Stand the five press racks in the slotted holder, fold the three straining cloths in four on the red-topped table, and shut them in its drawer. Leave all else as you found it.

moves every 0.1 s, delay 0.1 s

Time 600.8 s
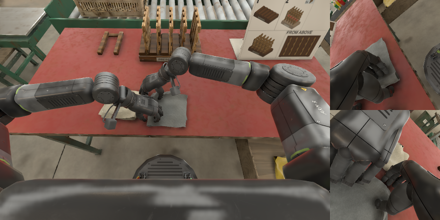C562 R484622330500600500400500499042t515519624i521575626m504575626r488576621l473578609e582570306 L482622303500600500400500499030t515476624i521431625m504430625r487430621l472428609e383568286 E500557

R500502499 L500503499
R501502499 L500503499m500500501
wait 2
R501502499 Li501499501m500499501
Rt500506500i500494500m500495500r500495500l500495500 L500502499t500495500i500504501m500504501r500504500l501505500
Li500504500
Rt500506500i500494500m500495500r500495500l500495500 Li500506500m500504500r500505500l500505500
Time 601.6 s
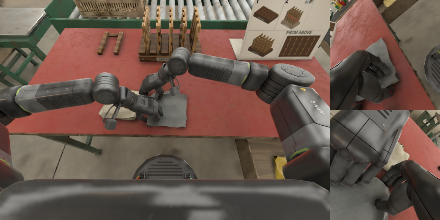C562 R484622330500600500400500499041t515518624i521574626m504574626r488575621l473577609e581571307 L483622303501600500400501499028t515475624i521432626m504432625r487431621l472429609e383569286 E500557

Rt500506500i500494500m500494500r500495500l500495500 Lt500496500i500506500m500505500r500504500l500505500
Ri500494500m500495500r500495500l500495500 Lt500496500i500505500r500504500l500505500
R500501499t500505500i500494500m500494500r500495500l500495500 Li500506500m500504501r500505500l500505500
Rt500506500i500494500m500494500r500495500l500495500 Lt499496500i500506500m500504501r500505500l500505500
Rt500506500i500494500m500494500r500495500l499495500 L499502499t499495500i500506500m500504501r500505500l500505500
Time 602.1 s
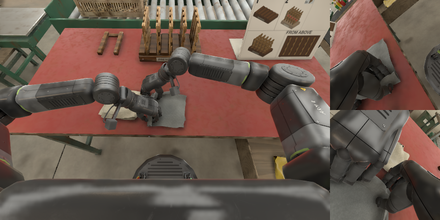C562 R484622330500600500400500499026t515523625i521564626m504566626r488567621l473568609e581570307 L483622303501600500400501499014t516469624i521440626m504439625r487438621l472437609e383569286 E500557

Rt501506500i500494500m500494500r500495500l500495500 L498502499t500494500i500507499m500505500r500505500l500505500
Rt501507500i500493500m500494500r500495500l500495500 Lt500494500i500507499m500505500r500505500l500505500
Rt501507499i500493499m500494499r500495500l500495500 L499502499t500493500i500507499m500506500r500505500l500505500
Ri500492499m500494499r500495500l500495500 Lt500492499i500506499m500505500r500505500l500505500
Rt500503499i500492498m500494499r500495500l500495500 Lt501491499i500506499m500500499r500505500l500505500
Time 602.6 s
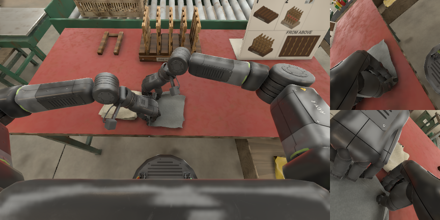C562 R484622330500600500400500499014t515528625i521556626m504557626r488559622l473561609e581570307 L483622303501600500400501499004t514466626i521448626m504445626r487446621l472445609e383569286 E500557

R501502500i500492498r500495500l500495500 Lt502485496i499507498m500504499r500506500l501505500
Ri499497499m500494500r500495500l500495500 Lt504469487i498515493m501508496
Rm500494499r500495500l500495500 Lt507456475i497524488m501513494
Rm500494499r500495500l500495500 Lt508454471i497527486m501513493
Rt501521495i499489496m500495497r500495500l500496500 L500501499
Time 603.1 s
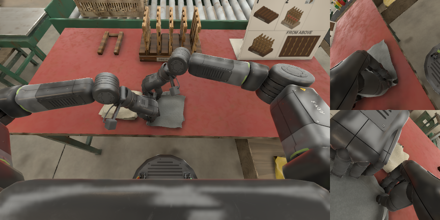C562 R484622330500600500400500499010t515527625i521553626m504552627r488552622l473553609e581571307 L483622303500600500400500499000t514461625i521449626m504448625r487452622l473451609e383569286 E500557

Rt504537485i498480491m501491494 Lt508456472
Rt506548475i498473486m501487492 L500502499
R502503499i497474486m502486492 Lt508456472
Ri496476487
R501503500i497475487
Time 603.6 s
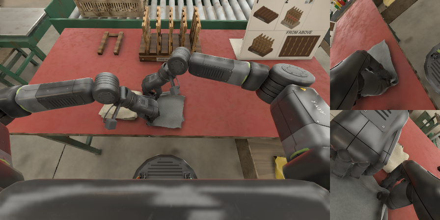C562 R484621330500600500400500499000t517534624i521549625m506549625r487548622l473549609e581571307 L482622303500600501400500499000t514459624i522449626m504448625r487452622l473452609e383569286 E500557

R501502500t505544475i497474486m502487493
hold
Rm503487493
hold
hold
R502498500t505545474 L501497499
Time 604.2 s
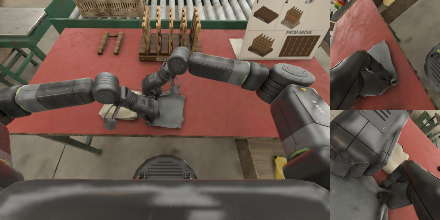C562 R484621330500600500400500499000t516534624i521549625m503548625r488548622l473549609e581570307 L482622303500600501400500499000t514459624i522449626m504448625r487452622l473452609e383569286 E500557

R504493500 L503492499
R505485500500500500500m502487493 L506484499
R506478499 L508478499
R506475499 L508474498500500501500
R506475499t505545474i497474485 L508475498
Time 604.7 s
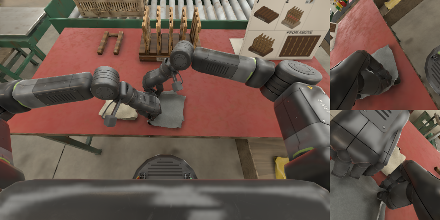C562 R486615330500600500400500499000t517534624i521549625m504548625r488547622l473549609e583568306 L485615303500600500400500499000t514459624i522449626m504448625r487453622l473452609e385567288 E500557

R505480499 L506480499
R504485500 L505485500
R502492499 L503492499
L501496499
hold
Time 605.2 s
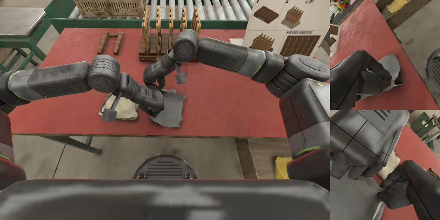C562 R488608330500600500400500499000t517534624i521549625m504548626r488547622l473549609e585564307 L487608303499600500400499499000t514459624i522449626m504448625r487453622l473452609e387563292 E500557

hold
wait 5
R501493499 L502493500
R502485499500501500500 L503486500500501500500
R505476500 L505478500
R508471500500501500500m502486492e505483501 L507474499499502500500
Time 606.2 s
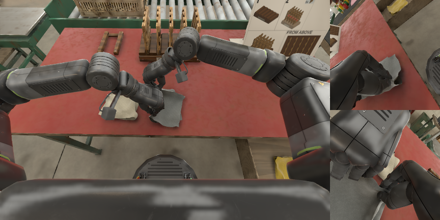C562 R488605330500600500400500499000t517534624i521549625m504548626r488547622l473549609e585563307 L487605303499600500400499499000t514458624i522449626m504448625r487453622l473452609e387562292 E500557

R510469500500502500500e507481500 L509471500
R512471500 L511473500500502499500
R513474500500502500500 L512475501500502499500
R514477501500503500500 L513477501500503500500e513486512
R517478501500504500500 L515478502500504500500
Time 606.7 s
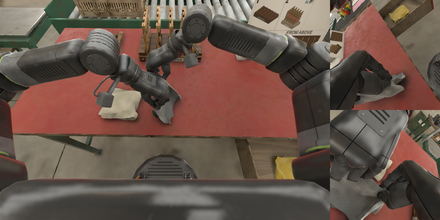C562 R493591330500600500400500502000t516534624i521549625m503547625r488547622l473549609e589555306 L492592304500600499400500503000t514459624i522449626m504448625r487453622l473452609e392556297 E500557

R520479502499505500500 L517479502500504500500
R523481503499505500500 L520481503500505500500
R526482503500505499500 L522481504500505500500
R528484503500505500500 L525483504500505500500
R529485504500505500500 L525484504500505500500
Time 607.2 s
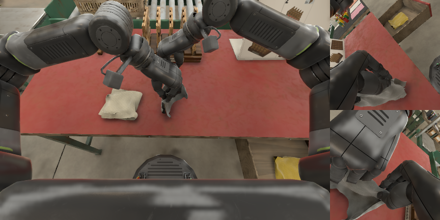C562 R503582332500600500401500510000t516534624i521549625m503547625r488547622l473549609e597551303 L501582305500600499401500511000t514458624i522450626m504448625r487453622l473452609e402550304 E500557

R525489504500504500500 L522488504501504500500
R519492502 L516491503
R510496500500501499500 L508495501500501499500
hold
hold
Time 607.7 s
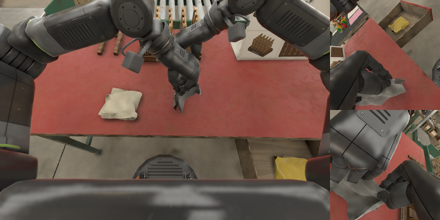C562 R514577333500600499401500516000t516534624i521549625m503547625r488547622l473549609e604549297 L510577307500600499401500516000t513458624i522450626m504448625r487453622l473452609e411548309 E500557

hold
hold
hold
hold
hold
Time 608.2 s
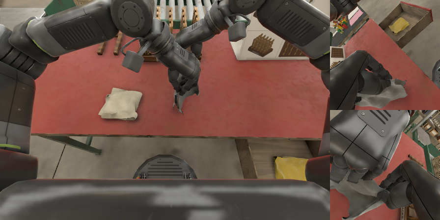C562 R514577333501600499401501516000t516534624i521549625m503547625r488547622l473549609e604549297 L510577307500600499401501516000t513458624i522450626m504448625r487453622l473452609e412548309 E500557

R498499499
hold
L499499499
hold
hold
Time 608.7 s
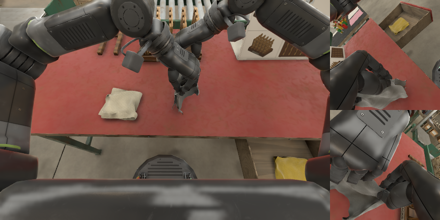C562 R514577333501600499401501516000t516534624i521549625m503547625r488547622l473549609e604549298 L510577307500600499401501516000t513458624i522450626m504448625r487453622l473452609e412548309 E500557

hold
hold
hold
hold
hold
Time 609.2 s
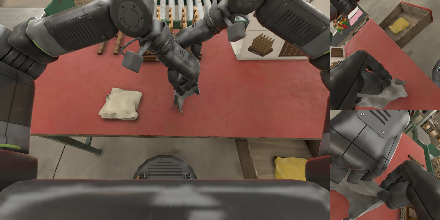C562 R514577333501600499401501516000t516534624i521549625m503547625r488547622l473549609e604549298 L510577307500600499401500516000t513458624i522450626m504448625r487453622l473452609e412548309 E500557

hold
B500500499
B500500494
B501499486
B502499478
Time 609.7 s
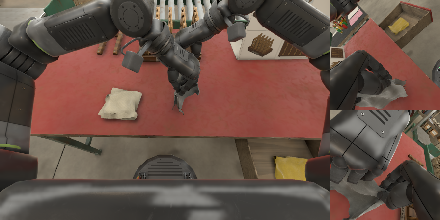C562 R514577333501600499401501516000t516534624i521549625m503547625r488547622l473549609e604549298 L510577307500600499401501516000t513458624i522450626m504448625r487453622l473452609e412548309 E500557

L500500499 B503498471
B503498464
B503497457
B504497451
B505497445
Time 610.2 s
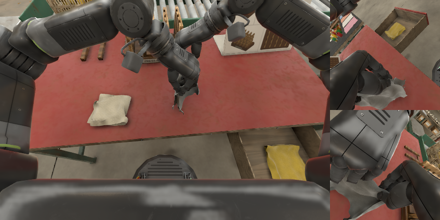C562 R514577333501600499401501516000t516534624i521549625m503547625r488547622l473549609e604549297 L510577307500600499401501516000t513458624i522450626m504448625r487453622l473452609e412548309 E500557

B505497440
B505496435
B505496430
B506496426
B506495423
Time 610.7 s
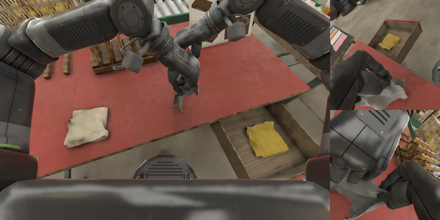C562 R514577333501600499401501516000t516534624i521549625m503547626r488547622l473549609e604549297 L510577307500600499401501516000t513458624i522450626m504448625r487453622l473452609e412548309 E500557

B506495421
Lt509457473 B506495419
B507495417
B507495416
B506495418
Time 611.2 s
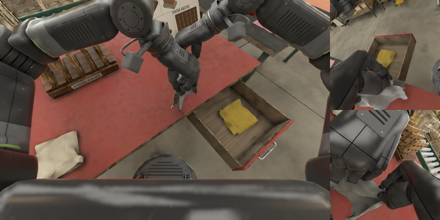C562 R514577333501600499401501516000t516534624i521549625m503548626r488547622l473549609e604549298 L510577307500600499401501516000t512458624i522450626m504447625r487453622l473452609e412548309 E500557

B506495418
B506495418
B506495422
B506495424
B506496428
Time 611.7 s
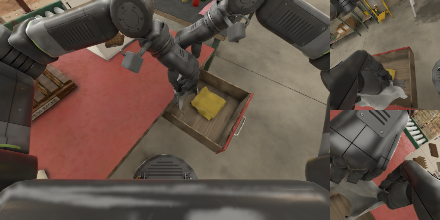C562 R514577333501600499401501516000t516534624i521549625m503548626r488547622l473549609e604549298 L510577307500600499401500516000t512458624i522450626m504447625r487453622l473452609e411548309 E500557

B506496432
B505496436
Lm501514493 B504497442
B504497447
B504497453
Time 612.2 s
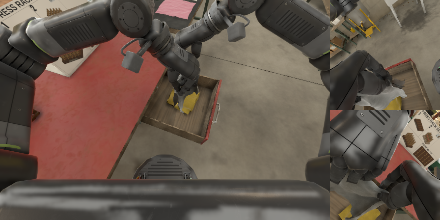C562 R514577333500600499401501516000t516534624i521549625m503548626r488547622l473549609e604549297 L510577307500600499401500516000t511458624i522451625m504447625r487453622l473452609e411548309 E500557

B503498460
B503498466
B502498473
B502499480
B501500488
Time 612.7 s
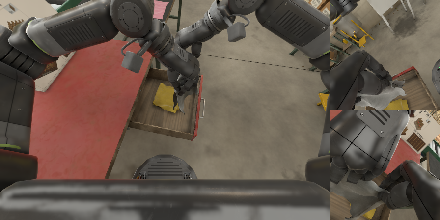C562 R514577333500600499401501516000t515534624i521549625m503548626r488547622l473549609e604549298 L510577307500600499401500516000t511457624i522452625m505447625r487453622l473452609e411548309 E500557

hold
hold
hold
hold
hold
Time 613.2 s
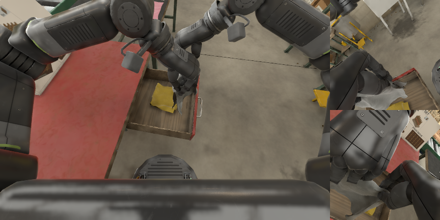C562 R514577333501600499401501516000t515534624i521549625m503548626r488547622l473549609e604549298 L510577307500600499401501516000t511457624i522452625m505447625r487453622l473452609e412548309 E500557

hold
hold
hold
hold
hold
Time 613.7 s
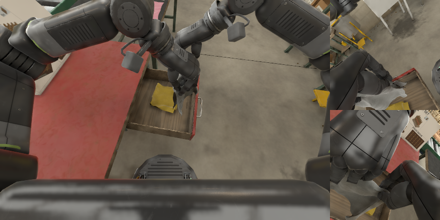C562 R514577333501600499401501516000t515534624i521549625m503548626r488547622l473549609e604549298 L510577307500600499401501516000t511457624i522452625m505447625r487453622l473452609e411548309 E500557

hold
hold
hold
hold
hold
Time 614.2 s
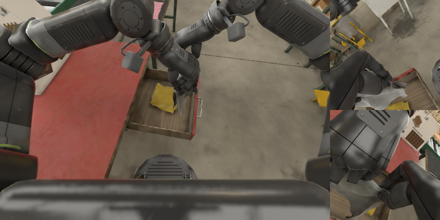C562 R514577333501600499401501516000t515534624i521549625m503548626r488547622l473549609e604549298 L510577307500600499401501516000t511457624i522452625m505447625r487453622l473452609e411548309 E500557

hold
hold
hold
hold
hold
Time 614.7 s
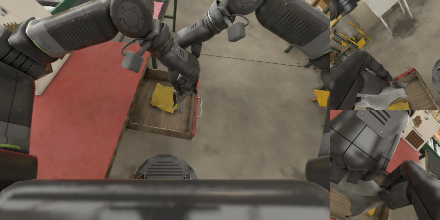C562 R514577333501600499401501516000t515534624i521549625m503548626r488547622l473549609e604549298 L510577307500600499401501516000t511457624i522452625m505447625r487453622l473452609e411548309 E500557

hold
R498504498 L498504498
R497510496 L496510497
R495517495500501500500 L494517495500501500500
R495521495 L493521495
R496524496 L494524495501501500500
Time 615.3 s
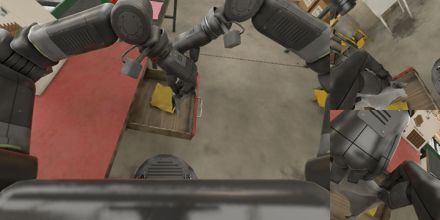C562 R513581333500600500401501517000t515534624i521549625m503548626r488547622l473549609e604551297 L509581307500600499401500517000t511457624i522452625m505447625r487453622l473452609e410551309 E500557

R497524496501501501500 L496525496
R498525497 L497525497
R499527498 L498526498
R500528499 L500528499
R500528499e501510497 L500528499
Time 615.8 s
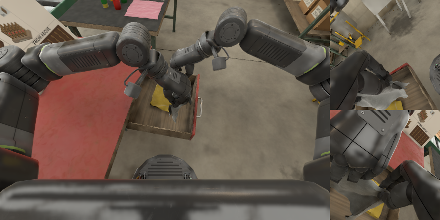C562 R512594331500600500402500518000t515534624i521549625m503548626r488547622l473549609e605558296 L507594305500600500402500518000t511457624i522452625m505447625r487453622l473452609e407558307 E500557

R501525499 L501525499
R502520499 L501521499e501509498
R505516498 L505516498e504506501
R509512497 L509512497
R515510496 L515509496
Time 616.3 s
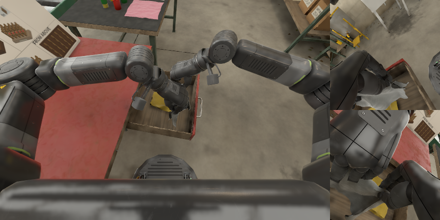C562 R513607331500600500402500518000t515534624i521549625m503548626r488547622l473549609e606563294 L508607305500600500402500518000t511457624i522452625m505447625r487453622l473452609e408564306 E500557

R521508495 L521508495
R527506495 L527507494
R530504494 L530505493
R527502494 L527502494
R520501495 L520500495
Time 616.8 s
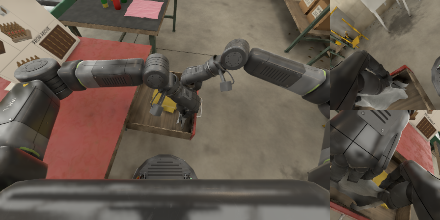C562 R524611329499600500402499518000t515534624i521549625m503548626r488547622l473549609e614564286 L519611303500600500402500518000t511457624i522452625m505447625r487453622l473452609e419568309 E500557

R510500497 L510499497
hold
hold
hold
hold
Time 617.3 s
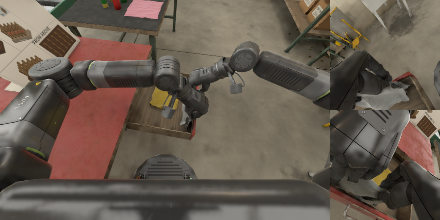C562 R530612328500600500402499518000t515534624i521549625m503548626r488547622l473549609e617564282 L525611302500600500402500518000t511457624i522452625m505447625r487453622l473452609e424568310 E500557

L500499499
hold
hold
hold
hold
R496502500 L495502500
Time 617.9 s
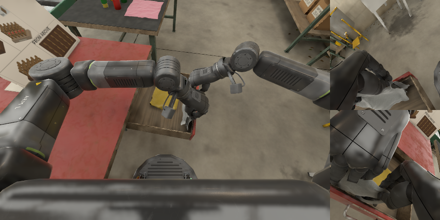C562 R530612328500600500402500518000t515534624i521549625m503548626r488547622l473549609e617564282 L525611302500600500402500518000t511457624i522452625m505447625r487453622l473452609e424568310 E500557

R492505501 L491506501
R486510502500500499500 L486511502500501500500
R482512502 L482513502
R480513502e487505513 L480513502
R480512503 L479512503501500500500
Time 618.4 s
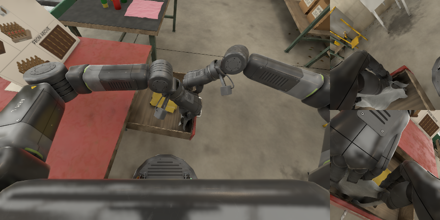C562 R524616329500600500402500518000t515534624i521549625m503548626r488547622l473549609e614566285 L519616303500600500402500519000t511457624i522452625m505447625r487453622l473452609e419570309 E500557

R479511503 L479511503501500501500
R478510503500500501500 L479510503
R478510503 L479510503500500501500e482499492
R479510503 L478510503500500501500
R480511503501501501500 L479511503
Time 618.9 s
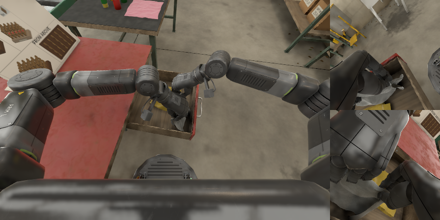C562 R513622331500600500402500518000t515534624i521549625m503548626r488547622l473549609e606570291 L509622305499600500402499518000t511457624i522452625m505447625r487453622l473452609e410572304 E500557

R480512503 L479513502500500501500
R481513502501500501500 L480513503
R481514502500500501500 L482513503501500501500
R482515503500500502500 L482515503501500502500
R482515503 L482515503
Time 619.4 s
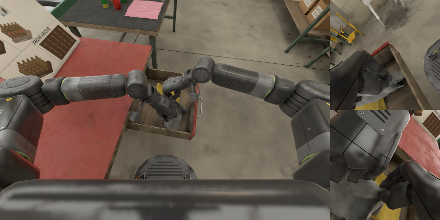C562 R503630333498600500402498519000t515534624i521549625m503548626r488547622l473549609e598575296 L499629307497600501402497519000t511457624i522452625m505447625r487453622l473452609e402574300 E500557

R483515502501500501500 L482515502500500501500
R482515502501500501500 L482516502500500501500
R483515502501500502500 L483515502500500502500
R483515502501500502500 L483515503501500502500
R483515502501500502500 L483515503501500502500
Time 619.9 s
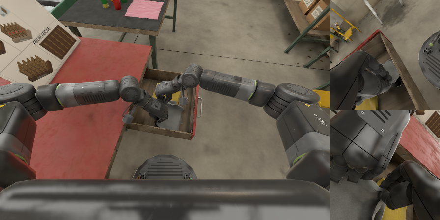C562 R494638335495600501402495518000t515534624i521549625m503548626r488547622l473549609e591581298 L490638309495600501402495519000t511457624i522452625m505447625r487453622l473452609e396576295 E500557

R483515502501500503500 L483516503501500502500
R484515503501500503500 L483516502501500503500
R484515503501500503500e485509502 L483516502501500503500
R484516502501500503500e485509501 L483515502501500504500
R485515502501501504500e487511499 L484514502501500504500
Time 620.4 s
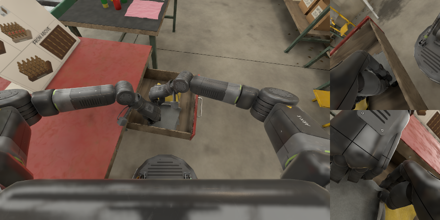C562 R486646336491600502402490518000t515534624i521549625m503548626r488547622l473549609e583586299 L481646311490599502402490518000t511457624i522452625m505447625r487453622l473452609e392577291 E500557

R487512501501500504500 L488512502501500504500
R491509501501500504500 L491509501500500504500
R495504501 L495504500e501497502
hold
L501499500501500500500
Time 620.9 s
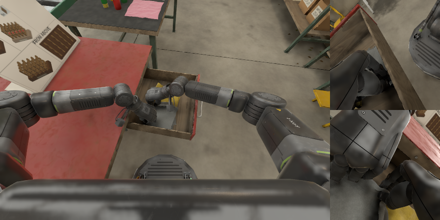C562 R480652337485599503403485518000t515534624i521549625m503548626r488547622l473549609e578591298 L475651311485599503403484518000t511457624i522451625m505447625r487453622l473452609e392577290 E500557

hold
hold
L500499499
hold
R502498499 L501499499
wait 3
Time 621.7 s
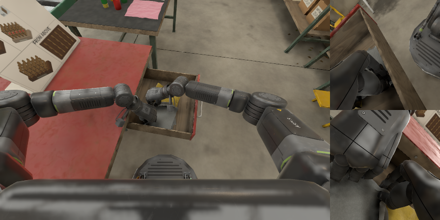C562 R481652337485599503403485518000t515534624i521549625m503548626r488547622l473549609e578590298 L476652312485599503403484518000t511457624i522451625m505447625r487453622l473452609e392577290 E500557

Rt506544476i497474486m502487492
Rt504534484i498484492m502495495r499506500l498506501
Rt501508497i500507500m500511499r499513500l498514501
Rt499489500i500519500m499520499r499522500l500522500
Rt499484501i499520501
Rt499482501i499518499m500515500r501512500
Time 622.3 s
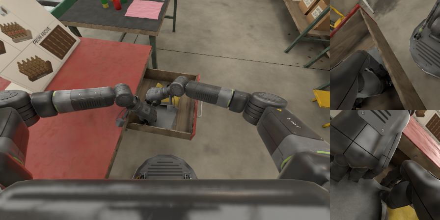C562 R481651337485599503403485518005t516538623i521556626m504558625r487559622l471562610e578590298 L476652312485599503403484518000t511457624i522451625m505447625r487453622l473452609e392577290 E500557

Rt500492500i500507499m500506500l501505499
Rt500499500
Ri500499500
hold
hold
R501491500500500499500t500504500i500496500m500496500r500497500l500496500
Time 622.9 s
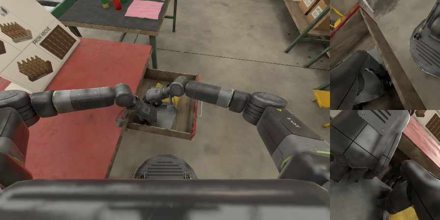C562 R481651337485599503403485518034t515522624i521572625m504572625r488571622l473574609e578590298 L476652312485599503403484518000t511457624i522451625m505447625r487453622l473452609e392577290 E500557

R502482500
R503473501499501498500i500499500m501500500r500495500l500495500
R506472501499502497500t501514497i500494499m501497499r500495500l500496500
R511476503499504496500t500502500i500499500m500499500r500498500l500498500
R519484504499507495500t501509497i500495499m500496499r500497500l500497500
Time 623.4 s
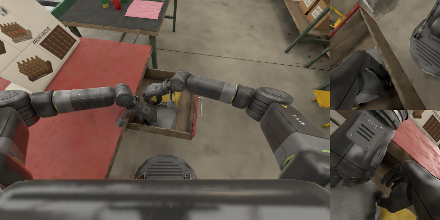C562 R482643338488599502403488519025t515528624i521568625m504569625r488566622l473569609e580586300 L476652312485599503403484518000t511457624i522451625m505447625r487453622l473452609e392577290 E500557

R527490504499510495500t499493502i500502501m500500501r500503500l500502500
R533493504499512496500e523489495
R532496501498514497500t499493502m500501501
R528498498499515498500
R524500495499515498500
